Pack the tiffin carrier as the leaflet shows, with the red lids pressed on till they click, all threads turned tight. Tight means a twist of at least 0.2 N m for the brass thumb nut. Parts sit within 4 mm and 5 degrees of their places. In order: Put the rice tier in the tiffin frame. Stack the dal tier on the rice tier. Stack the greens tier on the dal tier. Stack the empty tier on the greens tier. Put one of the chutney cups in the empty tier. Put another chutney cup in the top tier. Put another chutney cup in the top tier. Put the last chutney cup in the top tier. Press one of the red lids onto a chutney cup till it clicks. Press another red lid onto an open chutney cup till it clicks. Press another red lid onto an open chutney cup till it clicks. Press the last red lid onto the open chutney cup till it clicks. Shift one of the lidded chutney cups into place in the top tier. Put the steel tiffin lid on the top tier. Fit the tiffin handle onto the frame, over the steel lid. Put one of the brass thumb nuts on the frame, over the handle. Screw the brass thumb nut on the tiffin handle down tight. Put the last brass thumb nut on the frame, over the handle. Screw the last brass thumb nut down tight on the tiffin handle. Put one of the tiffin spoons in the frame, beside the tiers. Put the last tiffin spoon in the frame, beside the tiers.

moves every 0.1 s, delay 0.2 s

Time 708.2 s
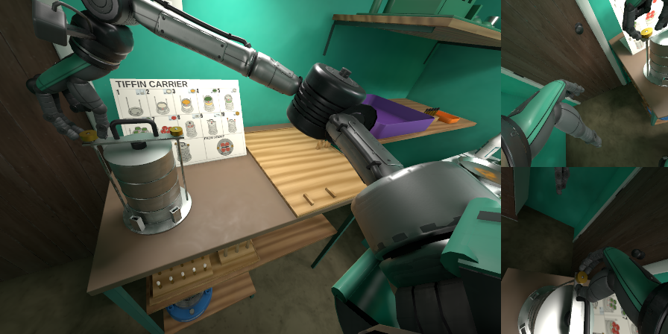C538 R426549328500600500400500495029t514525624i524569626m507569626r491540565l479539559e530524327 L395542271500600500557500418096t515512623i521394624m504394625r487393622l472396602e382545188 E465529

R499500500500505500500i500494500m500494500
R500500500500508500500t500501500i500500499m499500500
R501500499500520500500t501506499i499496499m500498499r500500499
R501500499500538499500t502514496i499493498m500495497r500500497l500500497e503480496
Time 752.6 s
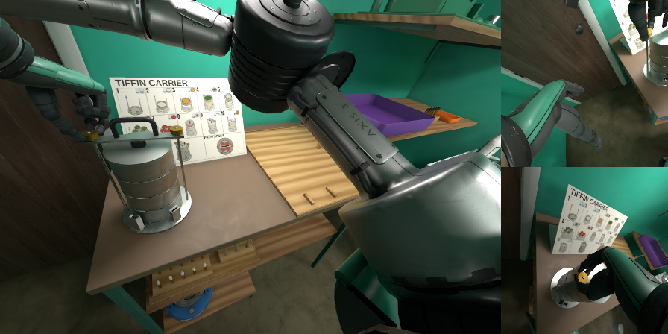C538 R425549328500600500522500598017t513531624i524562625m506564626r490541557l479541551e505507309 L395542271500600500557500418096t515512623i521394624m504394625r487393622l472396602e382544188 E465529

R501500499500477500500t500499500i500501500m500501500r500499500
R501500499499468500500t499498500i500501500r500499501
R501500499499464500500t498498500i500501500m501502500e531502518
R501499499500465501500t499498500i500501500m500502500
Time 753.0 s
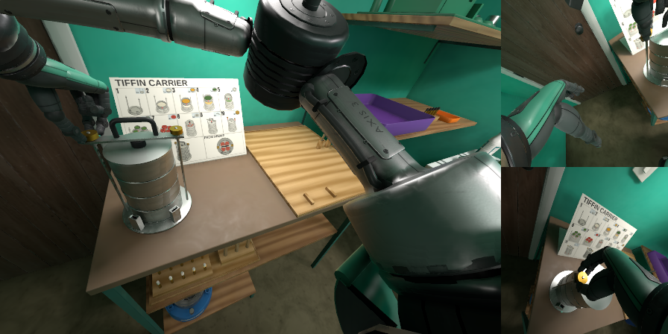C538 R425549328500600500490500599021t515529624i525564626m506566626r490541557l479541551e512508314 L395542271500600500557500418096t515512623i521394624m504394625r487393622l472396602e382544188 E465529

R501499499500478501500t499496500i500505499m500504499r500500502l500499501
Rt501496500i499505499r500498503l500499503
Rt501498500m500501499r500499505
Ri499501500l501499506
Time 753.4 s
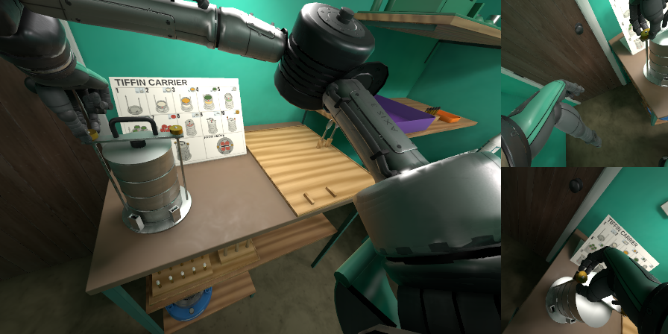C538 R425549328500600500458500591026t513526624i525567625m506568625r490541558l478541552e520509318 L395541270500600500557500418096t515512623i521394624m504394625r487393622l472396602e382544188 E465529

R500499500500500500500t501503500i500498500m500498500r500501506l501499506
Rt501505500i500493500m500496500
Ri500496500l500500502
Rt500503500i500496500m500496500
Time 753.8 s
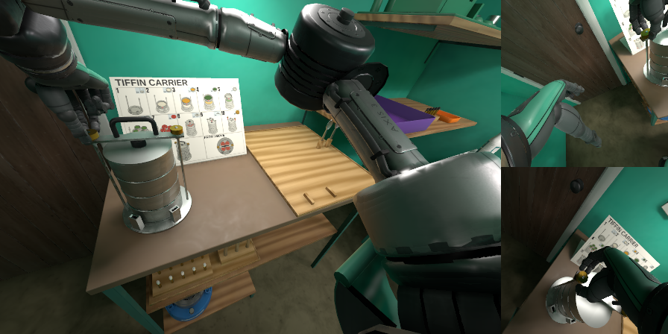C538 R425549328500600500458500591027t514526624i524568625m506568625r491540564l479539558e521509319 L395541270500600500557500418096t515512623i521394624m504394625r487393622l472396602e382544188 E465529

Rt500500501i500501500m500501500
Rt501511497i499495499m500495498r500500499l500500499
Rt503524491i498488496m500489495r500500497l500500497
Rt504533485i497483494m499484493
Rt503530486r500500497l501500497
Rt503530487i498482494m499484493r499500497l501501498
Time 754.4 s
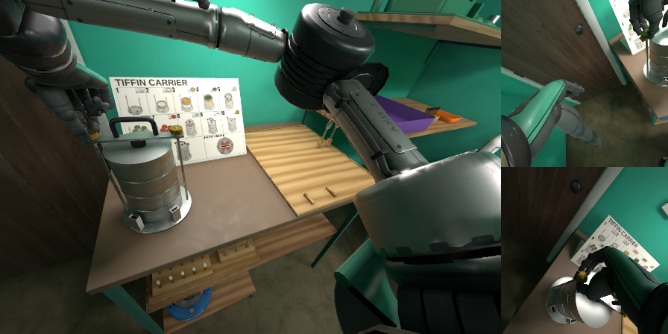C538 R425549328500600500458500591019t515531624i524565625m506565625r491540565l479539559e521509319 L395541270500600500557500418096t515512623i521394624m504394625r487393622l472396602e382544188 E465529

Rt502527489i498484495m500485494l501501498
Rt501520493i499488497m501489496r500500497l500500498
Rt502524491i498487496m500488496l500500498
Rt501521492i498488496m500489496r500501497l500500498
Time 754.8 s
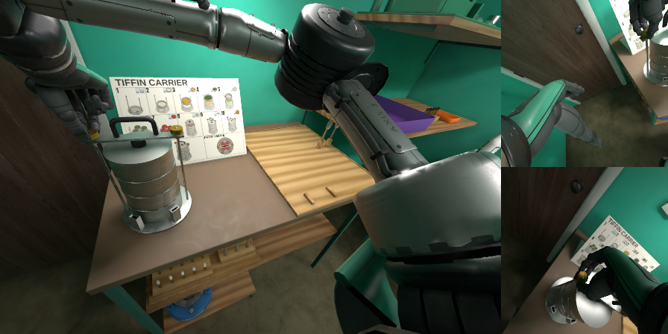C538 R425549328500600500458500591017t515532624i524564625m505564624r490540561l479540555e521509319 L395541270500600500557500418096t515512623i521394624m504394625r487393622l472396602e382544188 E465529

Rl500501498
R501499500500501500500t501521493r500501498l500501498
R501499500500508500500t501521492r500501498
R500499500500515500500t501522492l500501499
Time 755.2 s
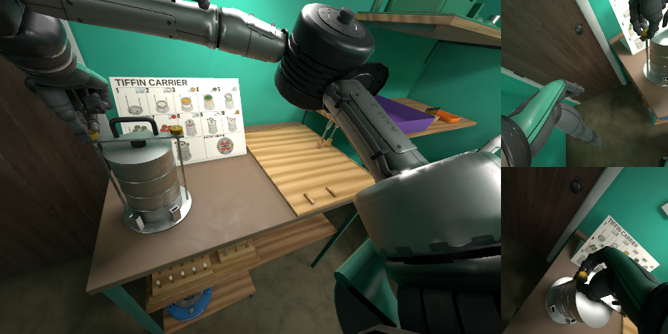C538 R425549328500600500458500591018t515531624i523564625m506565625r490541558l479540553e521509319 L395541270500600500557500418096t515512623i521394624m504394625r487393622l472396602e382544188 E465529

R500499500500518499500t502524491r499501499
R501499500500518499500t503522492r499501499e484495490
R501499500500517500500t504523492m499487495
R501499500500515500500t506526490i498488496m499485494r500501499
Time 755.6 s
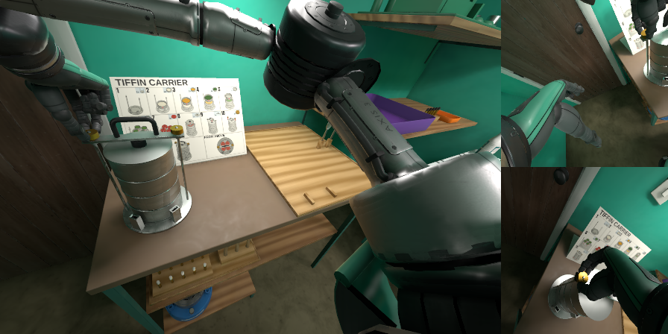C538 R425549328500600500478500598018t513531623i523563625m506565625r490542556l478541551e516508316 L395542270500600500557500418096t515512623i521394624m504394625r487393622l472396602e382544188 E465529

R502499500500514500500t508529488i498487496m499483493
R502499500500513500500t509531487i498487495m499482492
R502500500500510499500
R502500500500507499500t510530487
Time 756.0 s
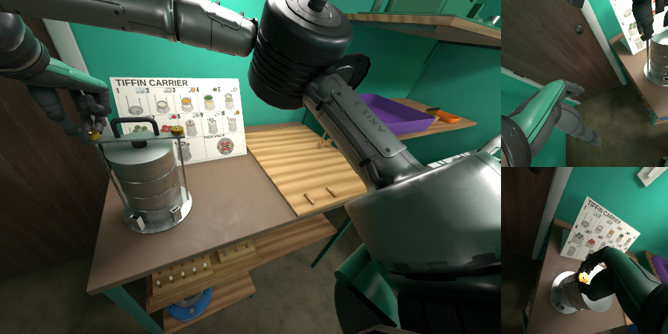C538 R425549328500600500499500600016t511532623i524561624m507566625r490543556l478542551e511507313 L395542271500600500557500418096t515512623i521394624m504394625r487393622l472396602e382544188 E465529

R502499499500505500500t511529488i498490496
R502499499500505500500t512527489i498491497m499483493
R502499499500505500500
R502499499500505500500t512525490i498492497
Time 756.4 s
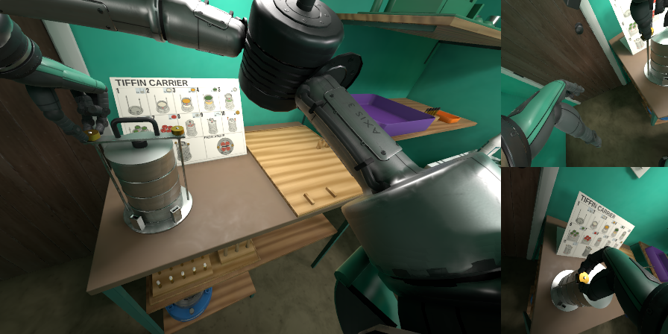C538 R425549328500600500509500600016t510532623i524560624m507566625r490543556l478542551e508507311 L395542271500600500557500418096t515512623i521394624m504394625r487393622l472396602e382544188 E465529

R502500499500505500500t511524491m498483493
R502500499499505500500t511523491i498493497m498484493
R502499499499505500500t511522492
R502500499500505499500m498484493
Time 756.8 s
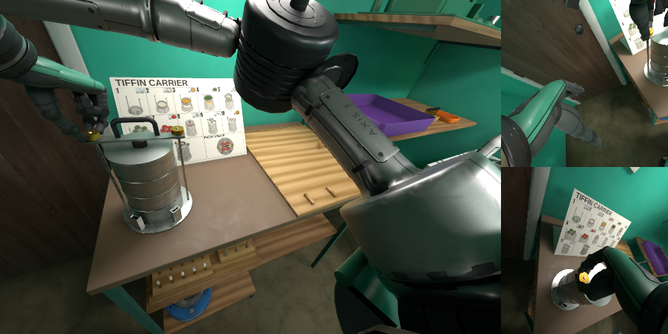C538 R425549328500600500516500599016t512532623i524560624m508566625r490543556l478542551e506508310 L395542271500600500557500418096t515512623i521394624m504394625r487393622l472396602e382544188 E465529

R502500499500505499500t511524491i498492497m498483492
R502499499500505500500t510526490i498491497m498482492
R502499499500506500500t510527489
R501499499500498500500
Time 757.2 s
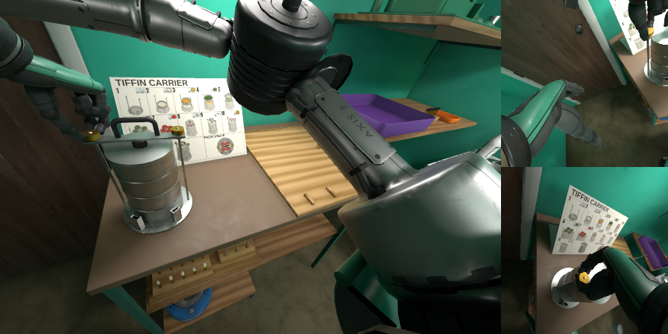C538 R425549328500600500522500598016t513532623i523560624m507567625r490543556l478542551e505508309 L395542271500600500557500418096t515512623i521394624m504394625r487393622l472396602e382544188 E465529

hold
Rt510526489
hold
hold
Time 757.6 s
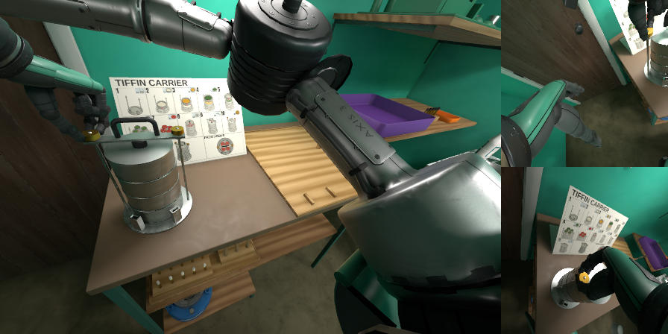C538 R424549328500600500520500598016t514532623i523561624m507566625r490543556l478542551e504508309 L395542271500600500557500418096t515512623i521394624m504394625r487393622l472396602e382544188 E465529

Rt505514496i499495499m499490497
Rt499500500i500499500m500499500
Rt500499500i500501500m500501500
Rt500499500i500502500m500501500
Rt501498500i500502500m500502500
Rt501497500i500503500m500502500
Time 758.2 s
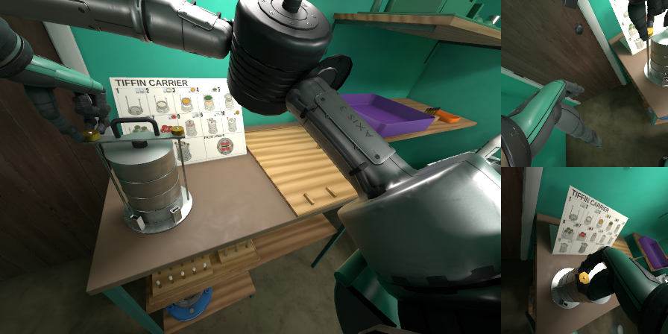C538 R424549328500600500521500598020t513530624i524563625m507569626r490543556l478542551e505508309 L395542271500600500557500418096t515512623i521394624m504394625r487393622l472396602e382544188 E465529

Rt501494500i500505500m500504499r500499504l500499501
Ri500507500l501498505
Ri500505500m500501499r500498507l500499504
Ri500502500m500498500l500499503
R500495500r500500503l500500502
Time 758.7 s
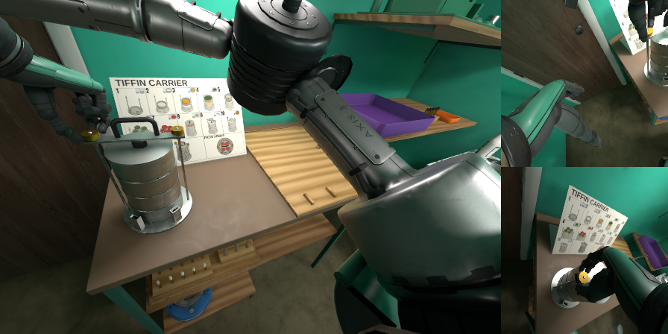C538 R425549328500600500521500598031t514525624i524569625m507573625r490542559l478540554e504508309 L395542271500600500557500418096t515512623i521394624m504394625r487393622l472396602e382544188 E465529

R500485500r500500502
R501474501r500500502l501500502
R503466502
R510463505r500500502l500500502e507482494
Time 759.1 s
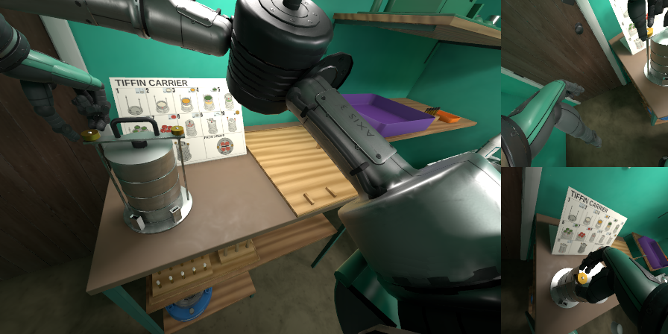C538 R425546328500600500521500598031t514524624i524570625m507570625r490541563l478540556e504507308 L395542271500600500557500418096t515512623i521394624m504394625r487393622l472396602e382544188 E465529

R519465511r500499501l500500502e517477497
R528475517e526482506
R533489520e531491514
R529503518e529496514
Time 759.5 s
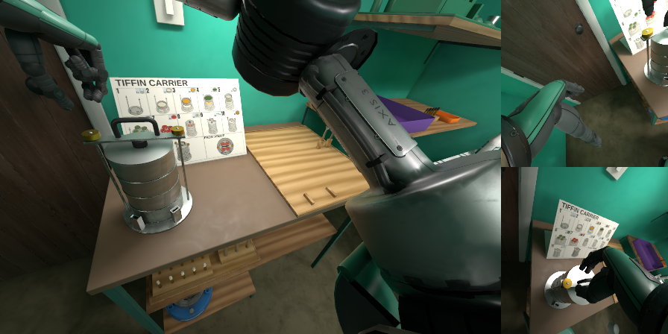C538 R429532331500600500521500598031t514524624i524570625m507570625r490541566l478540559e508500306 L395542271500600500557500418096t515512623i521394624m504394625r487393622l472396602e382544188 E465529

R521511513e522496509
R511511506e514496504
R504505501
hold
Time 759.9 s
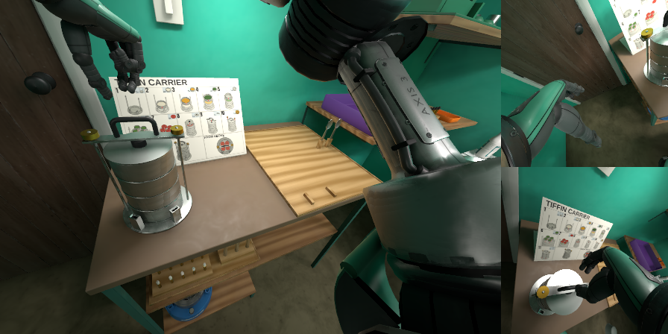C538 R440531338500600500521500598031t514524624i524570625m507570625r490540566l478540559e520497311 L395541270500600500557500418096t515512623i521394624m504394625r487393622l472396602e382544188 E465529

hold
hold
R501496500e498507505 L501496500
R501487498501500500500e496514510 L501488498e502496505
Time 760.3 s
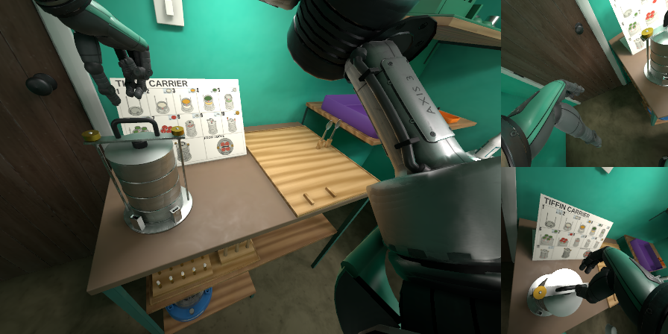C538 R441533339500600500521500598031t514524624i524570625m507570625r490540566l478540559e521497312 L395542271500600500557500418096t515512623i521394624m504394625r487393622l472396602e382545188 E465529

R501478498e492516511 L501479498501500501500e504492507
R501475499e492508505 L501476499e505487506
R501478500e495497499 L501478500500500500500e505486506
R500484501e497491497 L500484500e505488505
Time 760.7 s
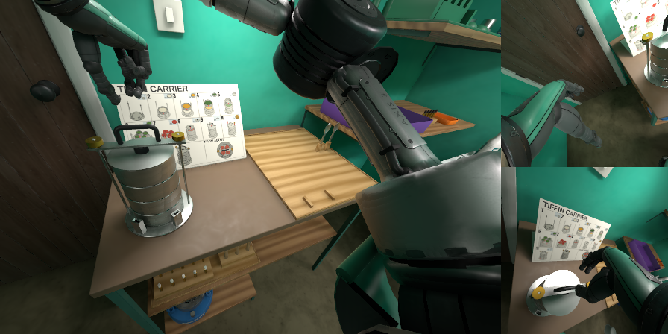C537 R441531339500600501521499598031t514524624i524570625m507570625r490540566l478540559e518505316 L394541271500600500557501418096t515512623i521394624m504394625r487393622l472396602e382547191 E465529

R498493502e499491497 L499492502499500499500e505493502
R498501502499500500500e499497499 L498499502e503500501
Le501502502
L500501500
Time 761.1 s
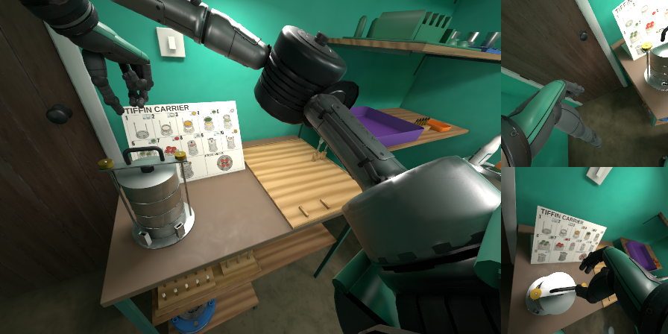C536 R438534343500600501521499598031t514524624i524570625m507570625r490540566l478540559e514512320 L391543275500600500557500418096t515512623i521394624m504394625r487393622l472396602e381551196 E465529

hold
hold
B500499504
B501496516
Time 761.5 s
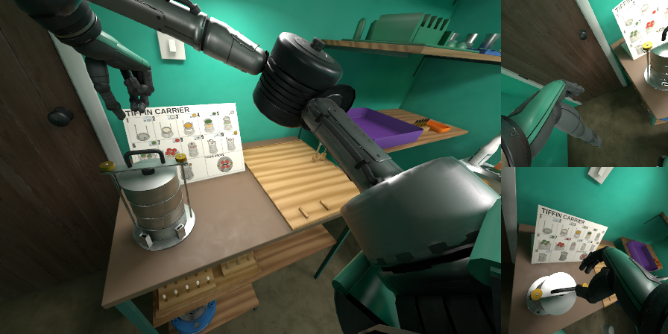C536 R437535344500600500521500598031t514524624i524570625m507570625r490540566l478540559e514513319 L391544275501600500557500418096t515512623i521394624m504394625r487393622l472396602e382552196 E465529

B503493533
B505490549
B507487560
B507486566
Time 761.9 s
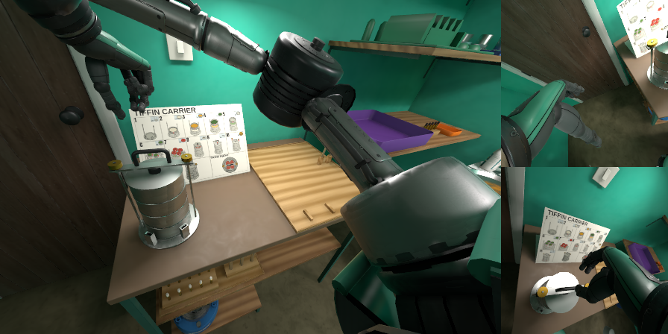C535 R437535344500600500521500598031t514524624i524570625m507570625r490540566l478540559e513513320 L391544275500600500557500418096t515512623i521394624m504394625r487393622l472396602e382552197 E465529

B507486566
B506487561
B505489552
B503492538
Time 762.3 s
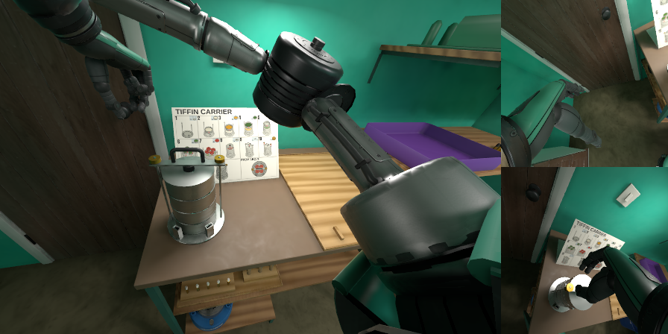C536 R437535344500600500521500598031t514524624i524570625m507570625r490540566l478540559e512513320 L391544275500600500557500418096t515512623i521394624m504394625r487393622l472396602e383552194 E465529

B502496521
hold
hold
hold
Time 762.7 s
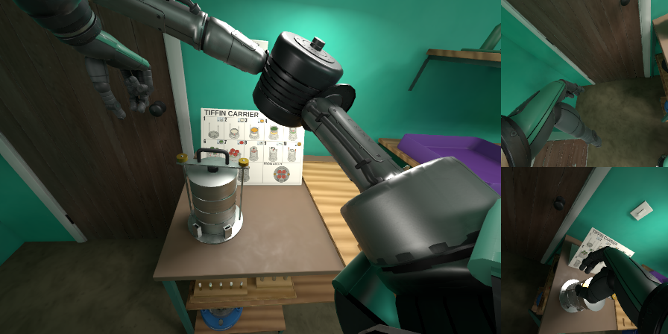C536 R437535344500600500521500598031t514524624i524570625m507570625r490540566l478540559e513513319 L391544275500600500557500418096t515512623i521394624m504394625r487393622l472396602e382552196 E465529

hold
R515502503t501501500i500498500m500498500e518496506
R530504506501499500500t501502500i500499500m500499500e535489510
R543506508501498500500t501513497i499494499m499494498r500501498l501500499e549487511
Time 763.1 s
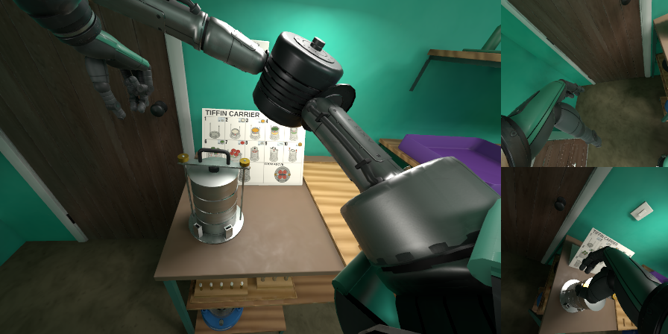C536 R437535344500600500521500598031t514524624i524570625m507570625r490540566l478540559e514513320 L391544275500600500557500418096t515512623i521394624m504394625r487393622l472396602e382552197 E465529

R550507509500498500500t500502500i500498500m500497500r500500501l501499500e555485507
R553508510500498500500t501508499i499496500m500495499r500500499l500500499e559484502
R553508510t500495502i500501501m500501501r500500501l500500501e556490499
R552508510500498499500t500505499i500497499m500497499l500500499e554503500
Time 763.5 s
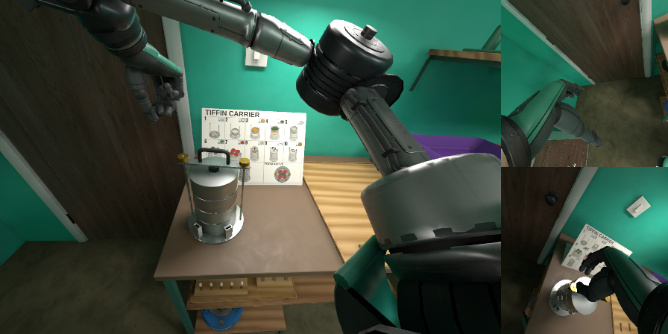C536 R454537347500600501518499598019t515532622i523566625m506566624r490540565l479539559e533508324 L391544275500600500557500418096t515512623i521394624m504394625r487393622l472396602e382552196 E465529

R552509510500498499500t499496501i501501500m500502501l500500501e553514500
R552508511500498500500m500501501e552517497
R553508511500498500500t500495501e550519493
R553508510501498499500e549521489
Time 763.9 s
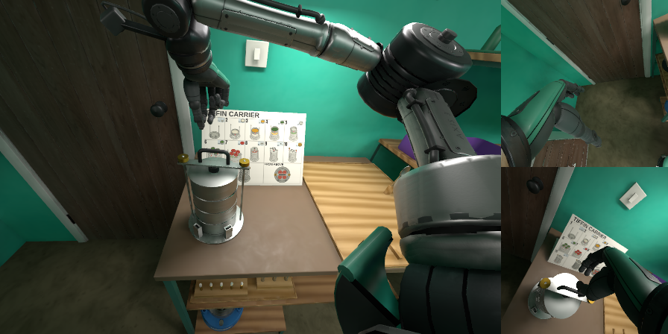C535 R476542352500600502515498599017t515532623i523564624m506564624r490540566l479539559e557508324 L391544275500600500557500418096t515512623i521394624m504394625r487393622l472396602e382552197 E465529

R553509510501498499500e546524486
R552507510
R552508510501498500500
R552509510
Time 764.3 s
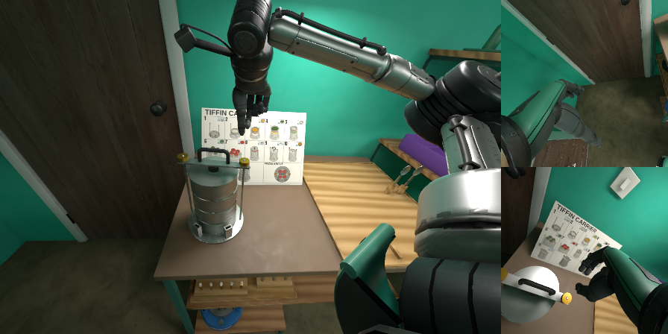C536 R499545356500600503512497599024t515527624i524566625m506566625r490540566l478539560e579517319 L391544275500600500557500418096t515512623i521394624m504394625r487393622l472396602e382552197 E465529

R552508511501498499500
R552508511501498499500
R552509510501498500500
R552509510500498500500
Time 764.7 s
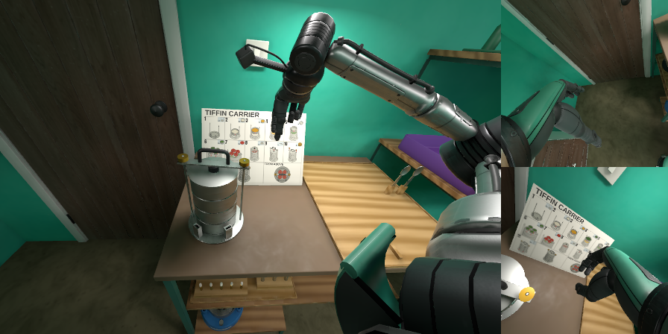C536 R522549361500600504510496599024t515527624i524566625m506566625r490540566l478539560e596531309 L391544275500600500557500418096t515512623i521394624m504394625r487393622l472396602e382552196 E465529

R552509510501498499500
R552509511e515527471
R552508511501499500500e511525473
R552509511501498500500e508523474
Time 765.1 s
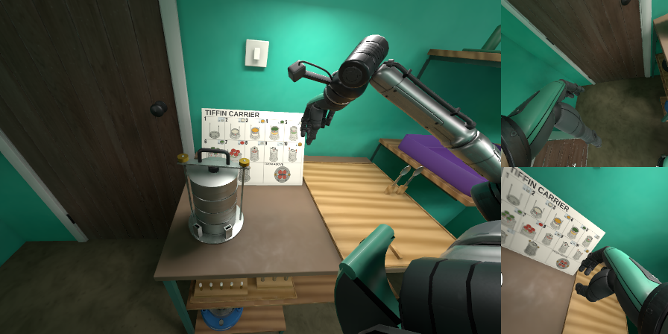C536 R544553365500600505506495600024t515527624i524566625m506566625r490540566l478539560e607544296 L391544275500600500557500418096t515512623i521394624m504394625r487393622l472396602e382552196 E465529

R552508511501498500500
R553509510501498500500
R553510510501498499500
R552510511501498499500e501512487
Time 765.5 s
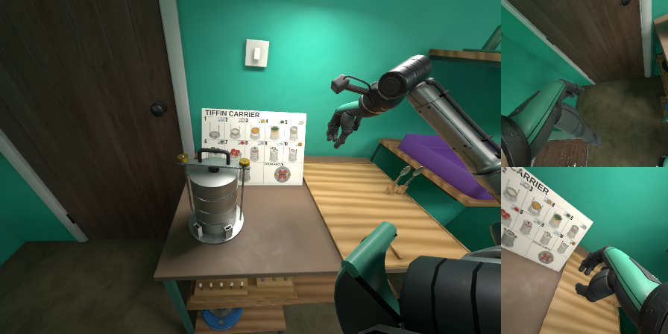C535 R570558371499600506503494600024t515527624i524566625m506566625r490540566l478539560e612555282 L391544275500600500557500418096t515512623i521394624m504394625r487393622l472396602e382552196 E465529

R551509511501498500500e500511490
R552509510501498500500e500507493
R553509510e500504496
R552510511502498499500
